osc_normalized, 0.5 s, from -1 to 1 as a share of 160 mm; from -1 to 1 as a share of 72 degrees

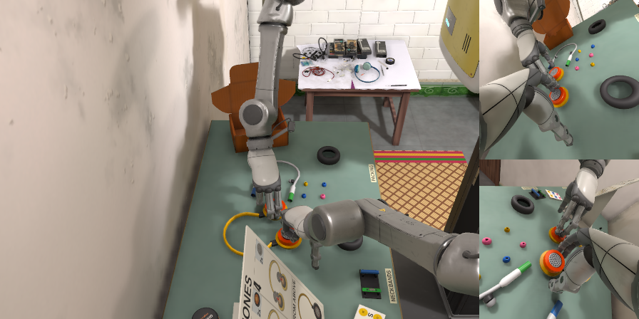R 528 109 30, 1 0 -100, -14 99 0, 61, tips 13 13 134, 25 93 135, 7 88 135, -11 44 71. L 456 246 39, 3 -3 -100, -50 87 -4, 104, tips 9 10 133, 26 -112 135, 8 -113 135, -11 -44 71. Camera 529 898 887, 7 -74 -67, -100 -3 -6

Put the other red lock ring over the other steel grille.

[0.002, -0.001, 0.002, 0.005, -0.003, 0.562, -0.05, 0.005, 0.024, 0.000, 0.003, 0.021, 0.000, -0.006, -0.030, 0.000, 0.000, 0.000, 0.000, 0.000, 0.002, -0.001, 0.000, 0.000, 0.000, -0.80, 0.000, 0.000, 0.000, 0.000, 0.000, 0.000, -0.007, -0.001, -0.001, 0.000, 0.000, 0.000]
